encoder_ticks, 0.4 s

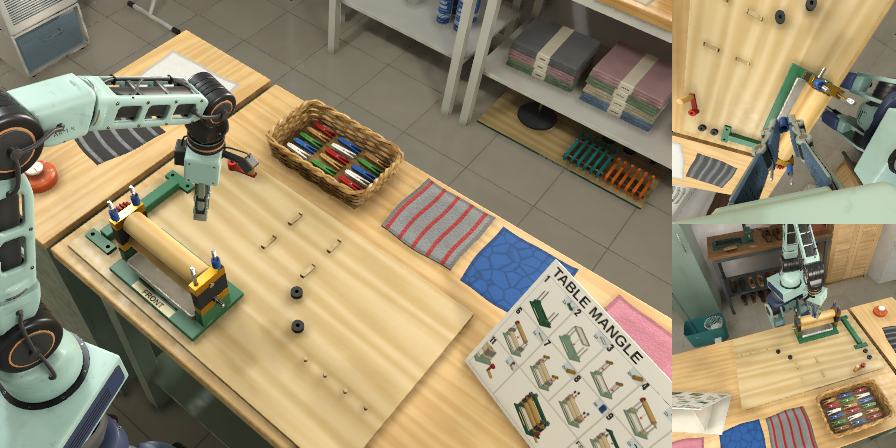R joints 24 11 4 110 7 65 45, 406 -107 250, -5 16 -99, -93 -36 -1, 16. Torso joints 415. Base. Camera -270 -619 1253, 58 20 -79, 37 -93 3
2326,2169,2089,3304,2133,2788,2557,16,415,0,0,2048

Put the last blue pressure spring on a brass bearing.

2388,2082,2055,3374,2090,2839,2306,10,415,0,0,2048
